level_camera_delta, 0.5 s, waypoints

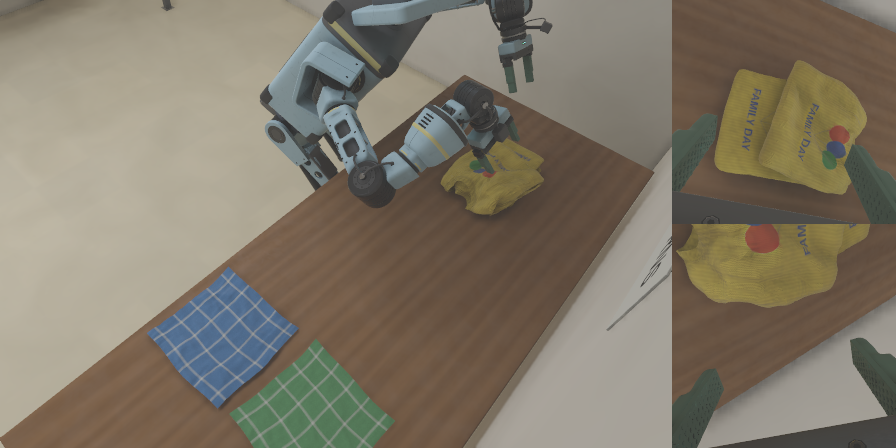R 467 883 924, 58 82 -1, 61 -43 67, 100. L 558 839 1163, 31 81 -50, -67 -18 -72, 100. Base. Camera 1903, 3 79 61, 100 -4 0

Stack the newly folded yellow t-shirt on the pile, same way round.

R500501500500500500500 L516547471510513522481 B500500500
